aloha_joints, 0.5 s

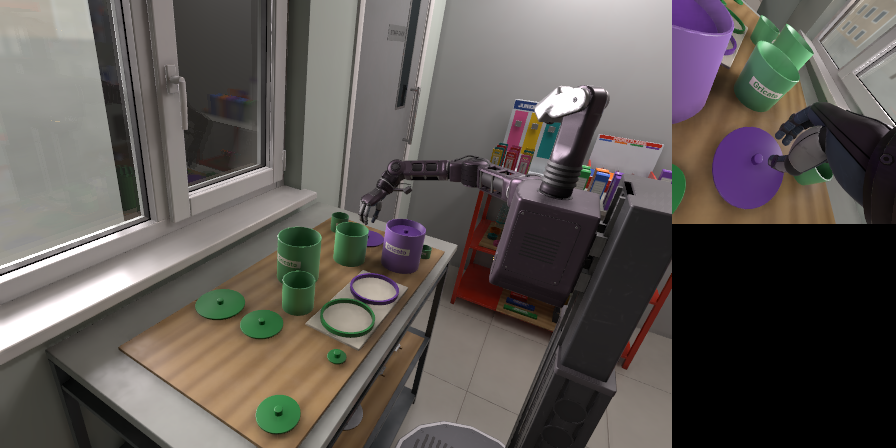R joints 82 52 -93 65 128 -58 -67, 572 -254 86, 3 8 -100, 42 91 8, 22, tips 13 22 105, 20 57 106, 5 57 106, -8 34 56, -18 33 50. Torso joints 665. Base. Camera 66 904 667, 43 -79 -43, -85 -52 9
[1.433, 0.908, -1.628, 1.128, 2.241, -1.011, -1.176, 0.28, 0.013, 0.022, 0.105, 0.020, 0.057, 0.106, 0.005, 0.057, 0.106, -0.008, 0.034, 0.056, -0.018, 0.033, 0.050, 0.665, 0.000, 0.000, 0.000]

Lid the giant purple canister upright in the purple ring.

[1.398, 0.898, -1.619, 1.112, 2.238, -0.988, -1.199, 0.28, 0.013, 0.022, 0.105, 0.020, 0.058, 0.106, 0.005, 0.056, 0.106, -0.008, 0.034, 0.056, -0.017, 0.033, 0.049, 0.665, 0.000, 0.000, 0.000]
